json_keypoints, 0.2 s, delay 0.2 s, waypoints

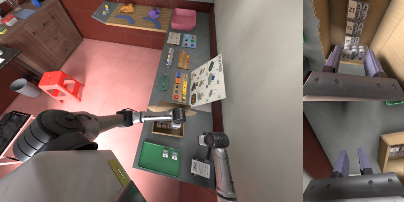R 472 -148 917, 1 0 -100, -63 78 -1, 24. L 444 55 894, 5 -6 -100, 77 63 0, 53. Base. Camera 201 45 1630, 29 31 -90, 74 -67 0
{"right": {"points": [471.5, -147.2, 1037.4, 486.1, -164.9, 917.6, 458.2, -130.6, 917.2]}, "left": {"points": [438.4, 62.5, 1014.0, 472.3, 78.5, 894.3, 415.6, 32.0, 894.4]}, "base": [0.0, 0.0, 0.000]}

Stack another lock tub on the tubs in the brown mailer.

{"right": {"points": [471.2, -147.2, 1037.3, 485.9, -164.7, 917.4, 457.6, -130.6, 917.2]}, "left": {"points": [437.9, 61.7, 1005.5, 469.8, 76.8, 885.6, 416.0, 32.6, 886.0]}, "base": [-0.2, -0.2, -0.001]}
